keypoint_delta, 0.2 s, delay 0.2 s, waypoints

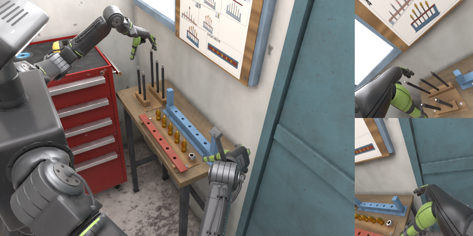R 150 634 639, -30 64 71, 92 -1 40, 96, tips 15 -12 123, 24 105 124, 6 106 125, -10 40 66, -21 39 59. L -141 548 1180, 2 99 16, -77 12 -63, 96, tips 15 12 123, 24 -105 124, 6 -106 125, -10 -40 67, -22 -39 60. Base. Camera 818, 1 61 79, 100 -1 0

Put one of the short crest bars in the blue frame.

R501501500t500500500i499500500m500500500r500500501l500499501 L494502503502495471500510475t500500500i499500500r499500500l500500500 B500500500
